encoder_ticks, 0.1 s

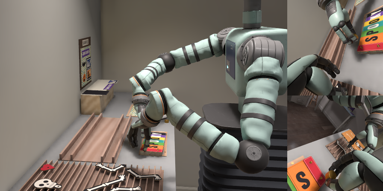R joints 72 22 -76 84 103 -58 -15, 404 103 73, -1 -1 -100, -15 99 0, 13, tips 13 27 104, 20 54 105, 5 52 104. L joints 9 35 -4 123 76 -96 18, 407 239 84, 1 0 -100, -79 62 -1, 32, tips 13 -17 104, 20 -62 105, 6 -62 105. Torso joints 282. Base. Camera 317 1202 505, 8 -97 -25, -100 -9 2
2864,2297,1188,3008,3223,1392,1881,13,13,27,104,20,54,105,5,52,104,2147,2445,1999,3446,2915,951,2258,32,13,-17,104,20,-62,105,6,-62,105,282,0,0,2048

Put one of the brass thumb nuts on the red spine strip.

2849,2250,1189,2943,3236,1385,1811,0,14,36,101,19,47,103,5,49,103,2147,2445,1999,3446,2915,952,2258,32,13,-17,105,20,-62,105,5,-62,105,282,0,0,2048
